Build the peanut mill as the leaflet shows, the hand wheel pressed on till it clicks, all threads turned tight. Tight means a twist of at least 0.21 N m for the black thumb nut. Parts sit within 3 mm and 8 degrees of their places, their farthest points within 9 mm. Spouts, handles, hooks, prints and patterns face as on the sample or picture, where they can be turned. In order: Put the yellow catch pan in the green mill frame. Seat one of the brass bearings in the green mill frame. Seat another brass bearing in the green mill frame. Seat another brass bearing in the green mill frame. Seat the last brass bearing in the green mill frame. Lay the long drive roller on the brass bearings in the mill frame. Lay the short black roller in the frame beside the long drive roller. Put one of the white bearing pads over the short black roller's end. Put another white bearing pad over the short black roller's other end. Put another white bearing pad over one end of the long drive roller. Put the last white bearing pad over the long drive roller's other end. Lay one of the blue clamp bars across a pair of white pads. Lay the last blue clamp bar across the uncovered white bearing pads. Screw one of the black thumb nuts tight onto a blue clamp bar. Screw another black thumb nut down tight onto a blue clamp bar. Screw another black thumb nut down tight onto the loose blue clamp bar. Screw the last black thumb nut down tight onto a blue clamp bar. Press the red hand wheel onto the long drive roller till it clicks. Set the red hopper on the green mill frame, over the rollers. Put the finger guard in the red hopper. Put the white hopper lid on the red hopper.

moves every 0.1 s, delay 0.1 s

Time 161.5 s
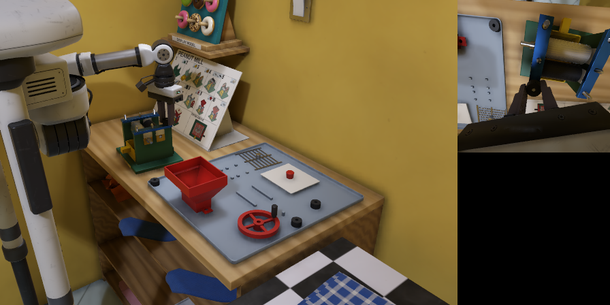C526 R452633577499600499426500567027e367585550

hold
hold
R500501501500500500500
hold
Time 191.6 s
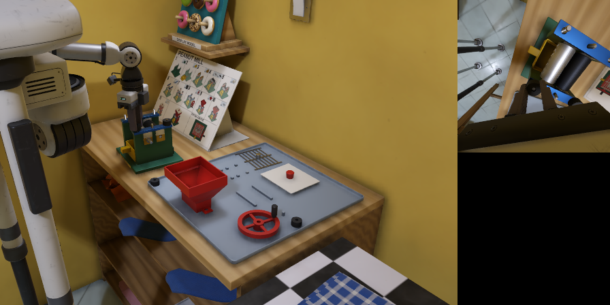C526 R429632564499600500543501590025e348562529

R500502499499559500500e497520505
R500502499499559500500
R500502499499559500500
R500502499499559500500
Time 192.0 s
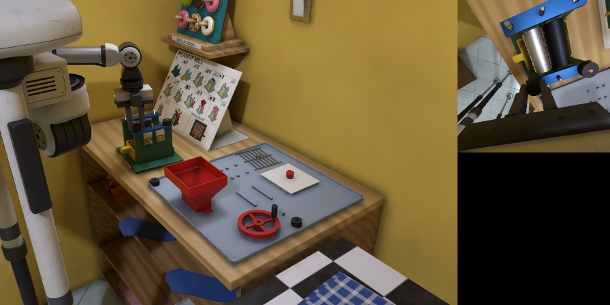C526 R429632564499600500595501531025e346569531

R500502499499559500500
R500502499499559501500
R499502499499559501500
R499502499500559501500e500516503
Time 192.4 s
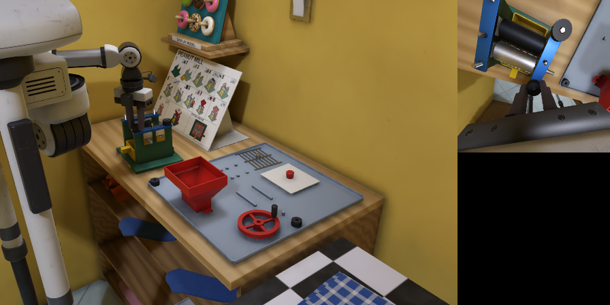C526 R430632564499600500587500452025e346574532

R499502499500559501500
R499502499500559501500
R499502499500559501500
R499502499500559501500
